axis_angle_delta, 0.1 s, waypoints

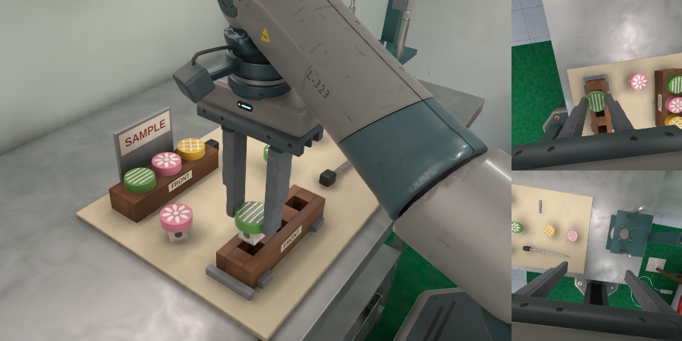R 436 72 244, 0 0 -100, 0 -100 0, 128. L 400 601 99, 0 0 -100, 100 0 0, 42. Base. Camera 158 953 464, 46 -67 -58, -81 -59 4

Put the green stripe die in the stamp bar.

right position: 0.0 0.0 0.0; rotation: 0.67 -0.74 0.02 0.1
left position: 0.0 0.0 -0.2; rotation: 0.32 0.11 -0.94 0.5; gripper: 3.2
base: 0.0 0.0 0.0
